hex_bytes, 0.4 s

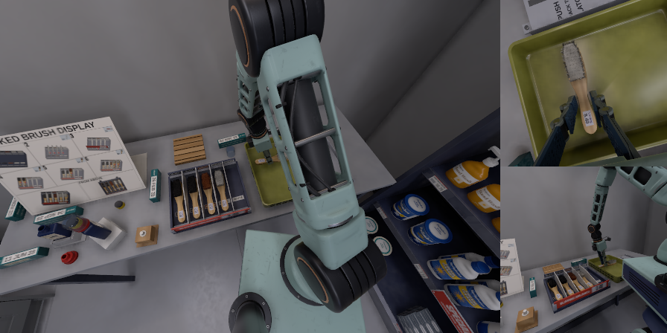R 82 661 462, 29 96 6, 21 -1 -98, 28. Base. Camera 695, 0 85 53, 100 0 0

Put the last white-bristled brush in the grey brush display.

7FF801802800800800E5F800800800
